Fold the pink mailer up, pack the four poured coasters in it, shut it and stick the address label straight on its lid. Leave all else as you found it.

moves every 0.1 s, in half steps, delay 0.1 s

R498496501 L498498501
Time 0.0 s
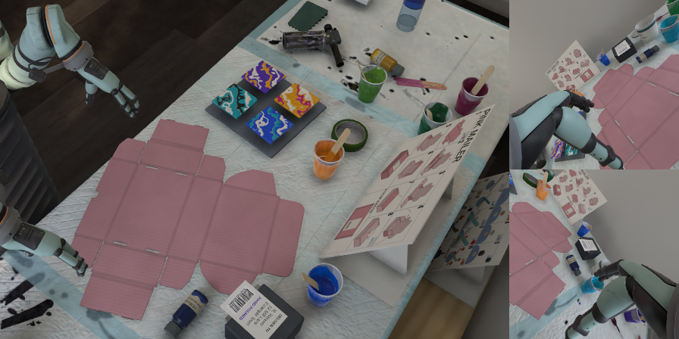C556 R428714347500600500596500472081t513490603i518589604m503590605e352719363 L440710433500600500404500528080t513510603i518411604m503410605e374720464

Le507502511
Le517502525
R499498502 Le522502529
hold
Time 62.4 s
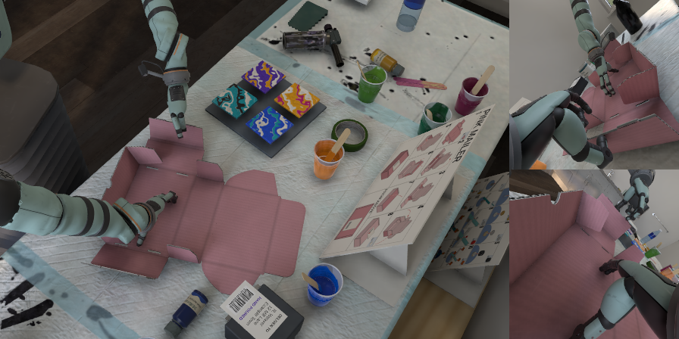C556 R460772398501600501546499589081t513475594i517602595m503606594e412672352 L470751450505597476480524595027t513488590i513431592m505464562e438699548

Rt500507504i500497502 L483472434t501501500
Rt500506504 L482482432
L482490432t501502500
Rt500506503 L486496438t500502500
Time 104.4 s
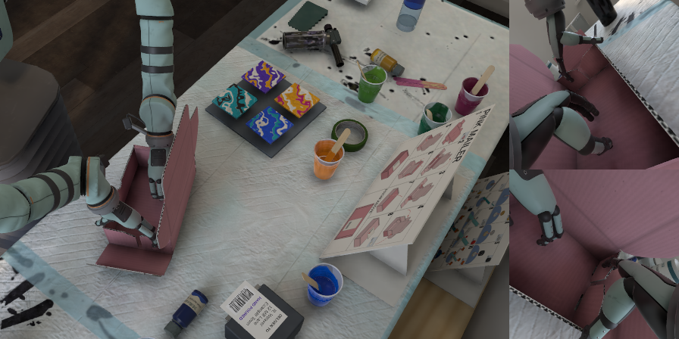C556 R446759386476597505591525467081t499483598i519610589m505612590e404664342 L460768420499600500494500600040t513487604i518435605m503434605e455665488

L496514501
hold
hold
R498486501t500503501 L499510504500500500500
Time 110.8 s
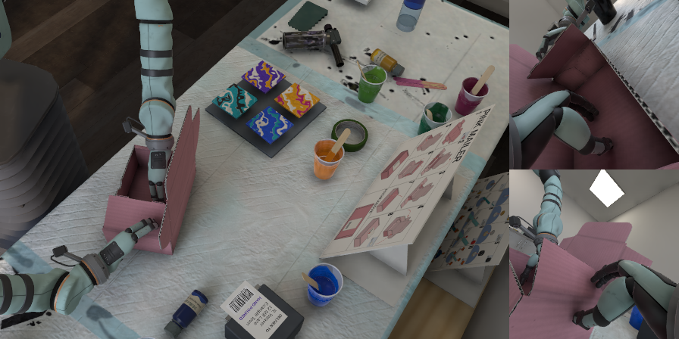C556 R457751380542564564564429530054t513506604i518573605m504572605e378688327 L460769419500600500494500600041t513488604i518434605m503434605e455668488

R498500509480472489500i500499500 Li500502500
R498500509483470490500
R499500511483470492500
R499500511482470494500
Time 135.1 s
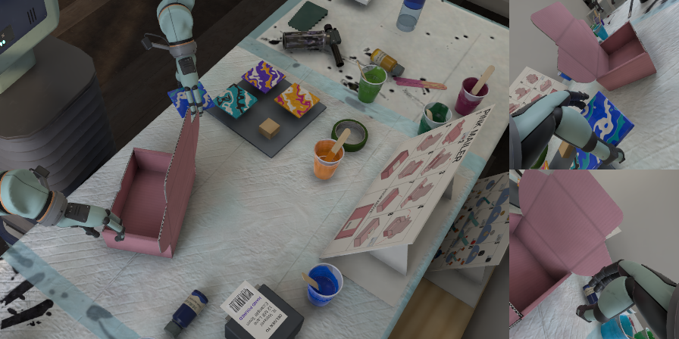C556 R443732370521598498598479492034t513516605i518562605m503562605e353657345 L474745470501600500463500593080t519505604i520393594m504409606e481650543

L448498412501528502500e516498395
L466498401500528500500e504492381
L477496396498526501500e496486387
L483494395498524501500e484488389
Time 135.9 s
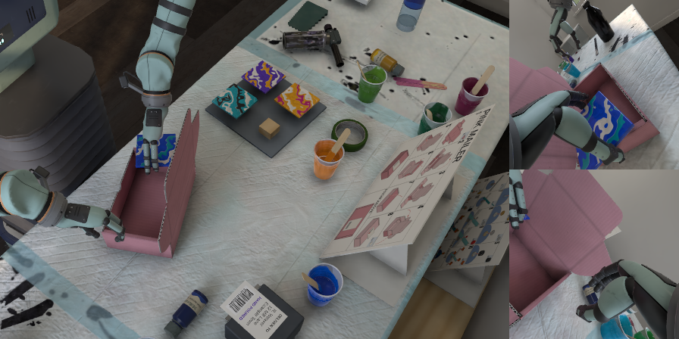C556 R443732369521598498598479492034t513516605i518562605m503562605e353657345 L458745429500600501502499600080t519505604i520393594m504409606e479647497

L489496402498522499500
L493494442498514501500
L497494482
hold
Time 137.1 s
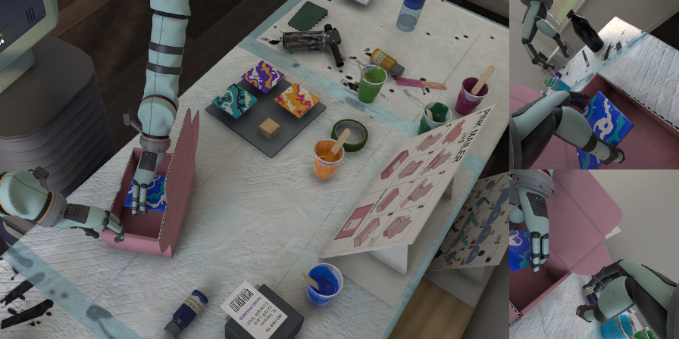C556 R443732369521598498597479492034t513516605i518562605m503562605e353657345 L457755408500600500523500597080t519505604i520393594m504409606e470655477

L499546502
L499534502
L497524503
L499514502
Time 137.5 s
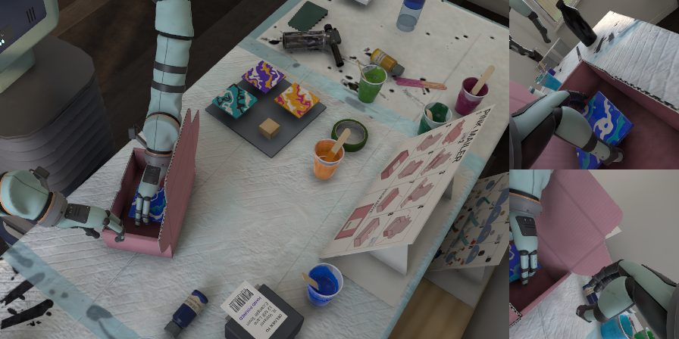C556 R443732369521598498598479492034t513516605i518562605m503562605e353657345 L457767408500600500524500597080t519505604i520393594m504409606e470666477

hold
hold
Lm499492498
Lm499488496
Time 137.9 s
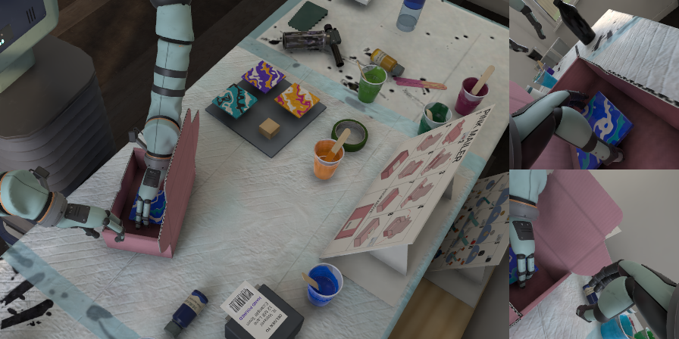C556 R443732369521598498598479492034t513516605i518562605m503562605e353657345 L457769408500600500524500597080t519505604i520393594m504409606e470669477

Lt494508498m500485495
Lt493517495m501484493
L499498504t495515496m501490496
Lt497504499m500497499
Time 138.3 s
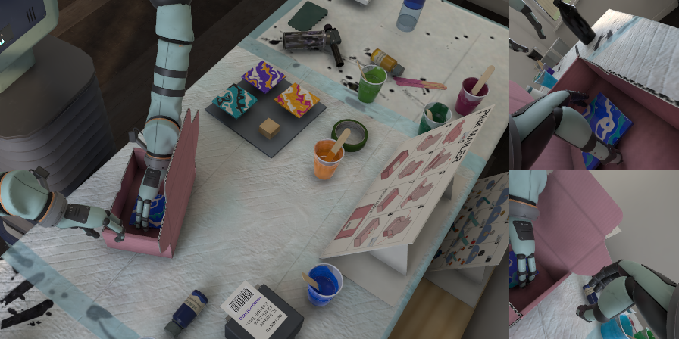C556 R443732369521598498598479492034t513516605i518562605m503562605e353657345 L457769408500600500524500597080t514509604i520393594m503393601e470669477

Lt499497501m500503502
hold
hold
hold
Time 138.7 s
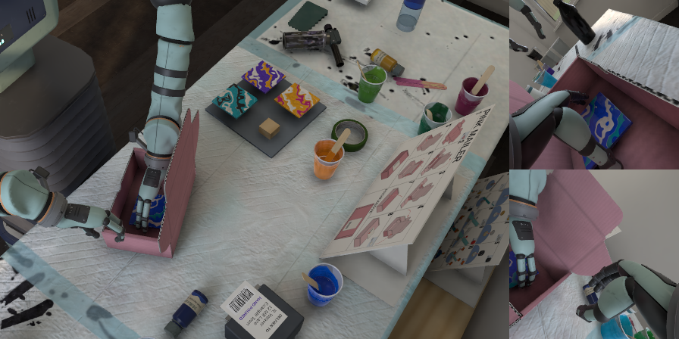C556 R443732369521598498598479492034t513516605i518562605m503562605e353657345 L457769408500600500524500597080t511513602i520393594m504391600e470669477

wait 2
L499470502
L499438502
L499416502
L500406506
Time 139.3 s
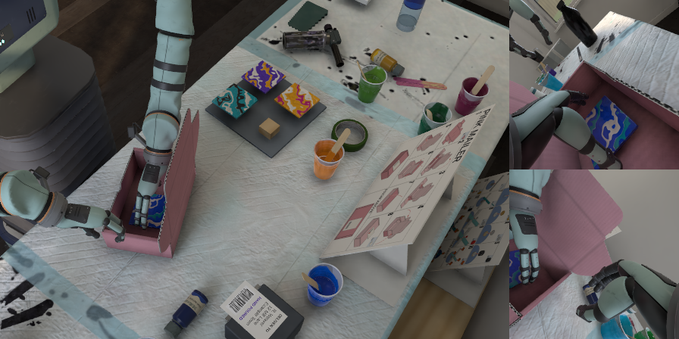C556 R443732369521598498598479492034t513516605i518562605m503562605e353657345 L457763408500600500524500597080t511512603i520393594m504392601e471663477

L508420531
L518442561500498500500
L526468584500496500500
L529490598501496502500
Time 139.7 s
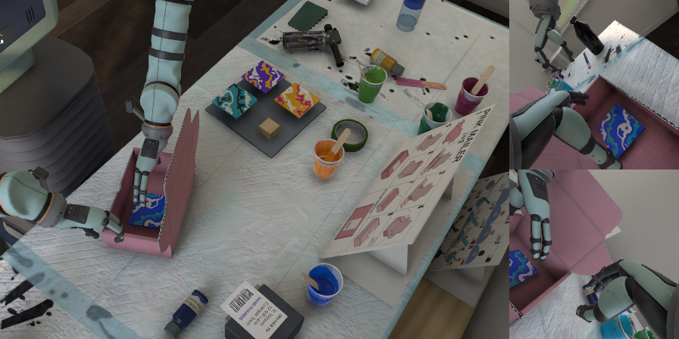C556 R443732369521598499597479492034t513516605i518562605m503562605e353657345 L459746414501600499523500597080t511512603i520392594m504392601e472647484

L530498602502496501500
L530498602502496501500
L528500600501494502500
L528500600500494500500
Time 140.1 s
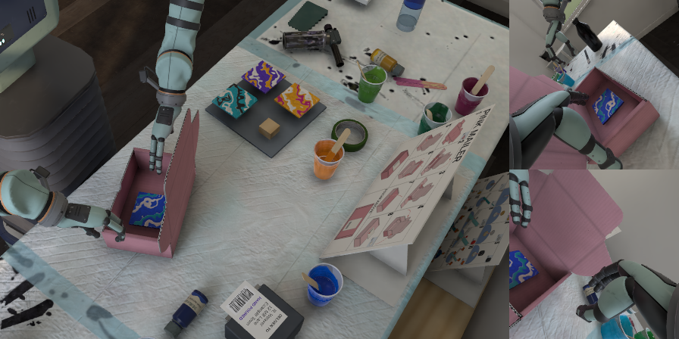C556 R443732369521598498598479492034t513516605i518562605m503562605e353657345 L465745436500600500520500598080t511512603i520393594m504392601e481645505

L530500602502494499500
L534500601502492501500
L539500595502482501500
L543500588502474499500
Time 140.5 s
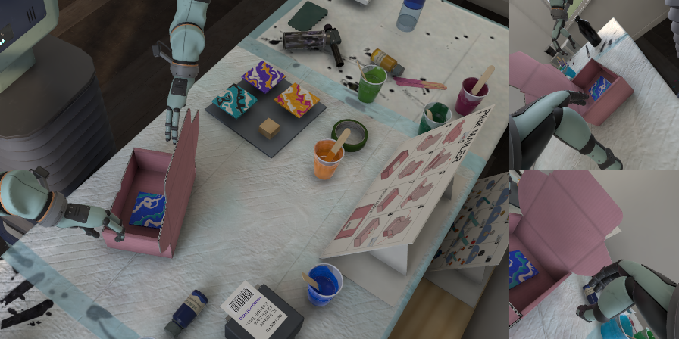C556 R443732369521598498597479492034t513516605i518562605m503562605e353657345 L472745457500600499514501599080t511512603i520393594m504392601e482645527

L544500573502470499500
L542500557500466500500
L540498541500464500500e488502542
L537498532502466499500e491504529
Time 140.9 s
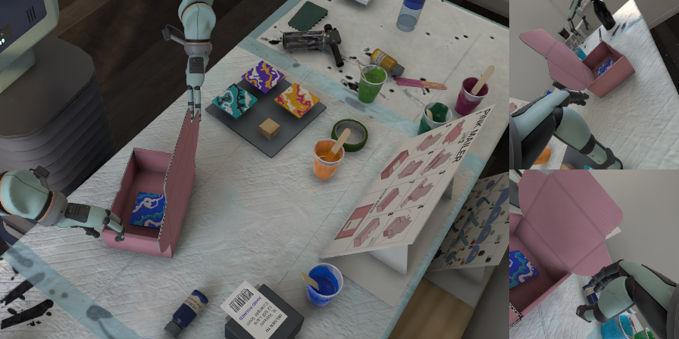C556 R443732370521598498597479492034t513516605i518562605m503562605e353657345 L481745473500600499492501600080t511512603i520393594m504392601e479646545

L534498526502466499500e492508527
L533496523500464500500e493506522
L532498521500464500500
L534498518499466498500
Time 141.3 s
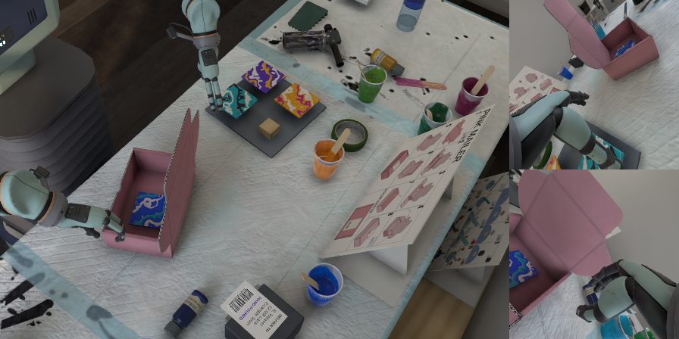C556 R443732369521598498598479492034t513516605i518562605m503562605e353657345 L489745479500600500465500594080t511512603i520393594m504392601e477647551

L534498518499466498500
L531498517500466500500e498518515
L531504517500464500500
L532512519499466498500
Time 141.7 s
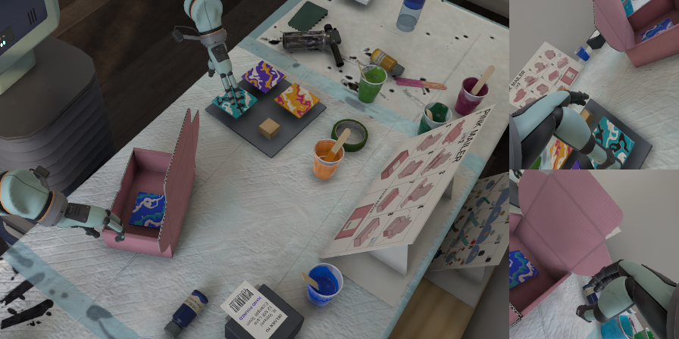C556 R443732370521598498598479492034t513516605i518562605m503562605e353657345 L497745483500600500442500581080t512512603i520393594m504392601e476650555

L525530516499474498500
L517544510500480500500
L509530504
L501508502
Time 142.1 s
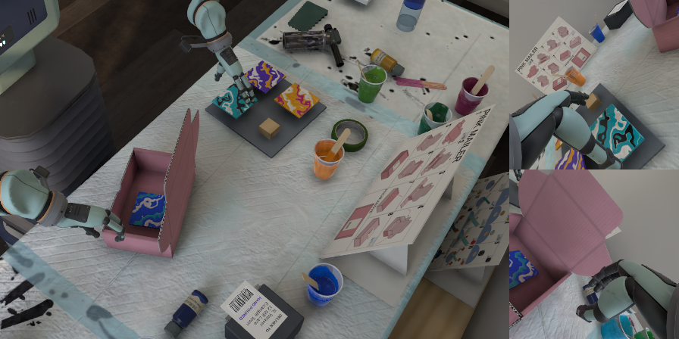C556 R443732370521598498598479492034t513516605i518562605m503562605e353657345 L503752486500600500426500567080t512512603i520393594m504392601e477657555

hold
hold
L499514502499498498500
L499532502500496500500
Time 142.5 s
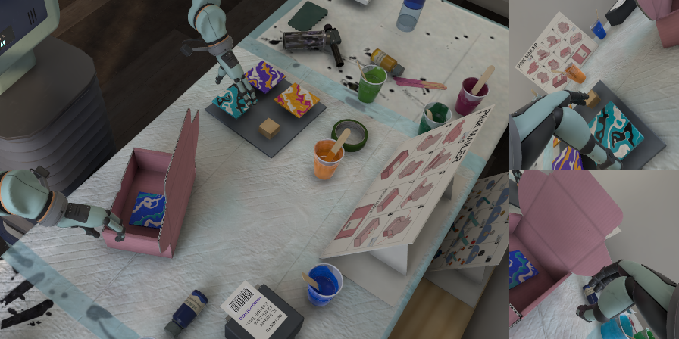C556 R443732370521598498598479492034t513516605i518562605m503562605e352657345 L503753487500600500425500566080t512512603i520392594m504392601e478658555

L499532502500496500500
L499526502
L498524501
L498522501
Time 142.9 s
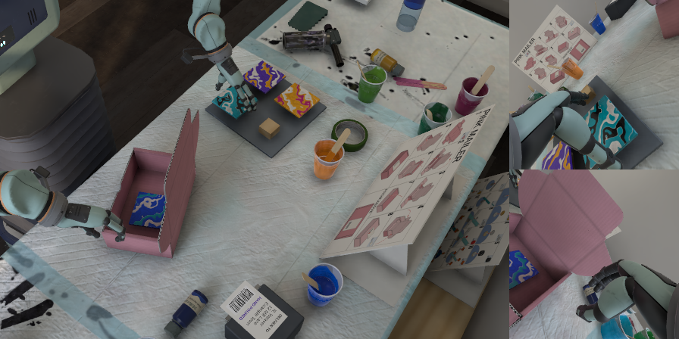C556 R443732370521598498598479492034t513516605i518562605m503562605e353657345 L503760487500600500424500565080t512512603i520393594m504392601e479664554

L498512501e505508488
hold
hold
hold
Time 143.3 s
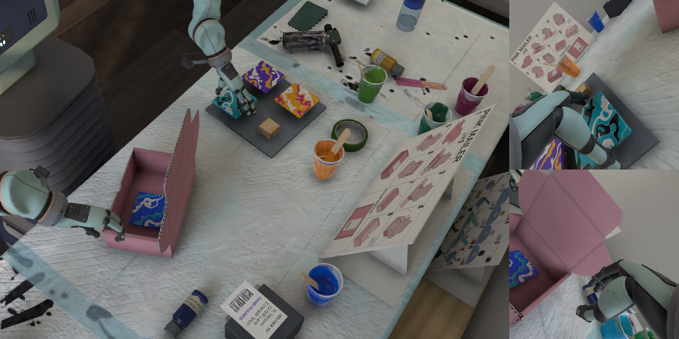C556 R443732370521598498598479492034t513516605i518562605m503562605e353657345 L503764487500600500424500565080t512512603i520392594m504392601e480666552

Lt502487502m500511504
Lt502482503
L498498501m500511503
hold
Lt499500500m500508501
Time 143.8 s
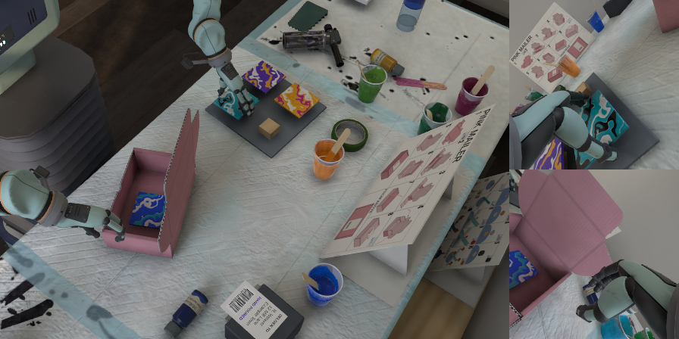C556 R443732370521598498598479492034t513516605i518562605m503562605e353657345 L503764487500600500424500565080t513499605i520392594m504400604e480666552

Lm500511502
Lm500514503
Lm500514503
hold
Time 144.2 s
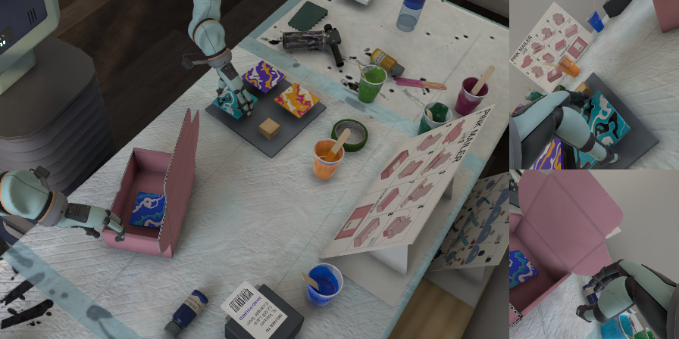C556 R443732370521598498598479492034t513516605i518562605m503562605e353657345 L503764487500600500424500565080t513503604i520393594m503406604e480666552

Lm500508502
hold
hold
L498480501
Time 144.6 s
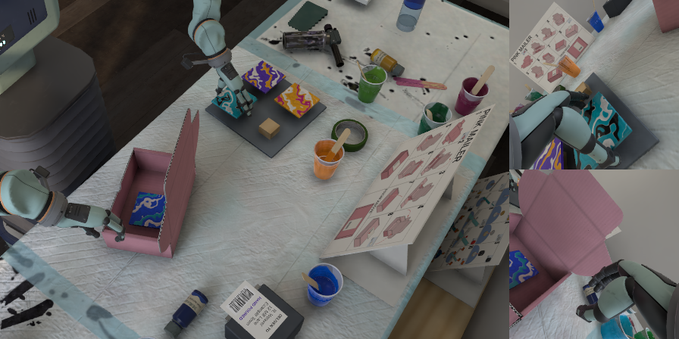C556 R443732370521598498598479492034t513516605i518562605m503562605e353657345 L503764487500600500424500565080t513505604i520393594m503409605e480666552

L498458501
L493430498500504500500
L485412491500508500500
L466430480500520500500
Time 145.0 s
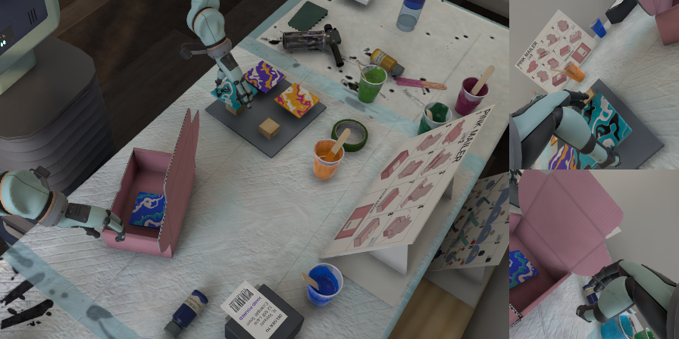C556 R443732370521598498598479492034t513516605i518562605m503562605e353657345 L502753486500600500425500566080t513505604i520392594m503408605e478660555

L448460468500530500500
L442482461502534499500e508482475
L442492459500536500500
L440496462501538502500
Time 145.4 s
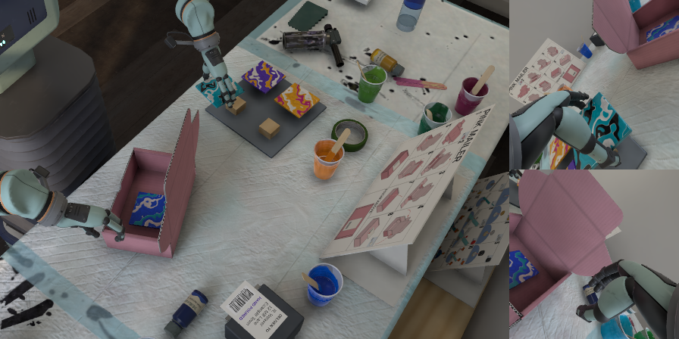C556 R443732370521598498598479492034t513516605i518562605m503562605e353657345 L492746479501600500441500581080t513505604i520392594m503408605e477652554

L440496462501538502500
L440496462500536500500
L440496462500536500500
L439496458500536500500
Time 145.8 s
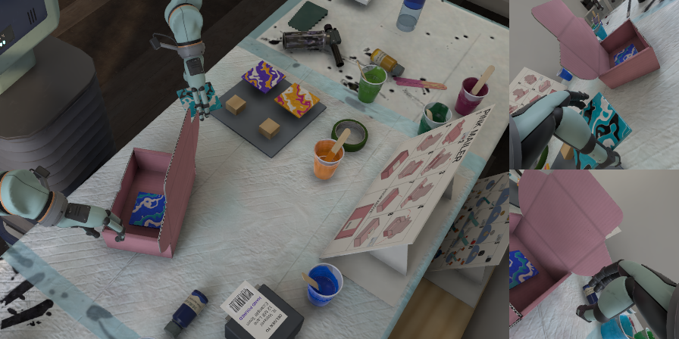C556 R443732370521598498598479492034t513516605i518562605m503562605e353657345 L479746470501600501466500594080t513505604i520392594m503408605e480652547

L440496453499536502500e514494441
L442496443499536502500e512492420
L443498430500534500500
L449496416500530500500
